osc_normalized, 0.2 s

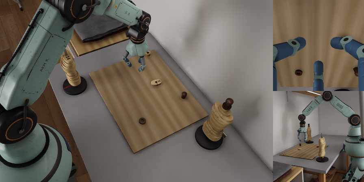R 545 46 148, 0 0 -100, 73 -69 0, 46, tips 0 -31 147, 26 15 147, -27 16 147. Base. Camera 3 -503 961, 43 43 -80, 73 -68 2

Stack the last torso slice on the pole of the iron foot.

[0.179, -0.175, -0.176, -0.002, 0.005, 0.220, 0.35, 0.000, 0.000, 0.000, 0.000, 0.000, 0.000, 0.000, 0.000, 0.000, 0.000, 0.000, 0.000]
